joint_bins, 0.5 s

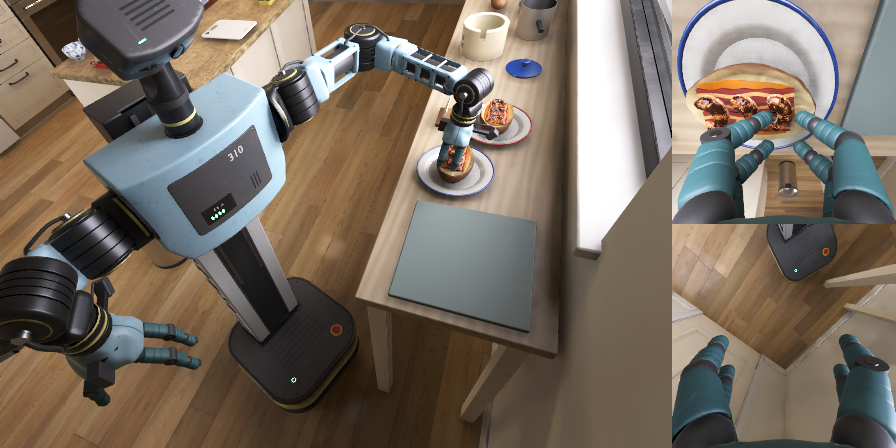R joints 123 90 -88 139 118 -112 -7, 276 -298 268, 0 0 -100, 48 88 0, 112, tips 19 -66 131, 19 66 131, -19 66 131, -19 -66 131. L joints 108 103 -113 105 -92 93 -67, 316 511 77, -13 -5 -99, 35 -94 0, 22, tips 19 19 131, 19 -19 131, -19 -19 131, -19 19 131. Torso joints 715. Base. Camera 647 -202 788, -48 40 -78, 75 65 -12

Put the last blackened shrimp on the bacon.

128 128 128 128 128 128 128 255 128 128 128 128 128 128 128 128 128 128 128 128 145 136 141 137 130 158 130 150 128 146 128 128 109 128 128 109 128 128 147 128 128 128 128 128
